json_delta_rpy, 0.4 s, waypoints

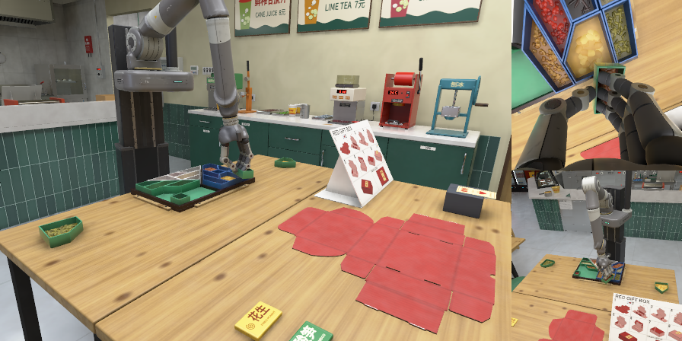R 421 228 96, 2 16 -99, 10 98 16, 0, tips 0 -13 175, 30 9 178, 0 9 178, -30 8 178. Base. Camera 1491 -424 448, -79 55 -28, 56 83 2

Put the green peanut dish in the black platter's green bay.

{"arm": {"position": {"x": -7.8, "y": -118.5, "z": -2.6}, "rotation": {"roll": 0.0, "pitch": 0.2, "yaw": 18.5}, "thumb": {"thumb_x": 0.0, "thumb_y": 14.6, "thumb_z": -7.0}, "index": {"index_x": 0.0, "index_y": -7.3, "index_z": -3.5}, "middle": {"middle_x": 0.0, "middle_y": -7.1, "middle_z": -3.4}, "ring": {"ring_x": 0.0, "ring_y": -8.2, "ring_z": -3.2}}}
